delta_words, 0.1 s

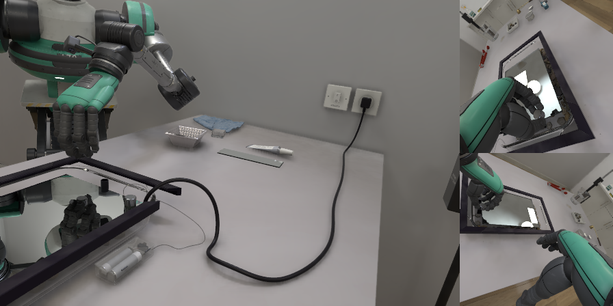R -465 96 577, 0 100 0, 43 0 -90, 96, tips 15 -12 123, 21 106 124, 4 106 125, -13 107 122, -28 104 102. L -249 201 539, 0 100 0, 31 0 95, 11, tips 14 -32 124, 21 -58 126, 4 -59 125, -12 -52 122, -27 -54 109. Camera 304, 4 32 95, 99 -11 0

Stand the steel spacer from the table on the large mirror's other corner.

R right 0 L left 15 down 17 near 11 tipaway 0 close 11t501488497i499507498m500505498r500500500l500500500
